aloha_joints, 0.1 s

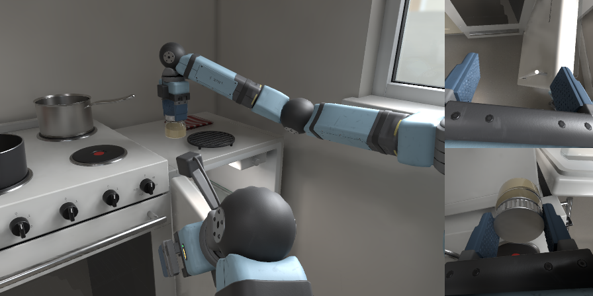R joints 82 48 -47 53 -119 114 134, 708 -628 1012, 0 -1 -100, -68 74 -1, 58. L joints 59 21 -48 118 -122 82 17, 535 -5 986, 38 -64 -66, -86 -50 -1, 94. Torso joints 139. Camera 476 389 1285, 8 -93 -35, -100 -9 1
[1.034, 0.361, -0.844, 2.057, -2.131, 1.423, 0.288, 1.00, 1.431, 0.836, -0.827, 0.923, -2.080, 1.996, 2.333, 0.61, 0.139]

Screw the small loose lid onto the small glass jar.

[1.034, 0.361, -0.844, 2.057, -2.131, 1.423, 0.289, 1.00, 1.514, 0.907, -0.974, 1.042, -1.958, 1.981, 2.275, 0.51, 0.138]
